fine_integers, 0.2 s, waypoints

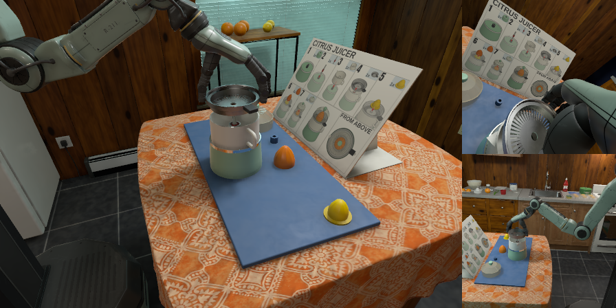R 659 -146 213, 0 0 -100, 96 -26 0, 115, tips 19 -16 145, 27 132 144, 5 131 147, -16 127 144. Camera 472 -761 460, 23 81 -54, 95 -30 -4
65907,-14626,21343,-24961,-19071,-59,11520,1946,-1572,14539,2737,13175,14393,493,13146,14677,-1612,12730,14410

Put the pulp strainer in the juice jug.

66007,-14659,19932,-24964,-19072,-63,11325,1897,-382,14830,2736,12774,14523,514,12499,14826,-1613,12724,14409
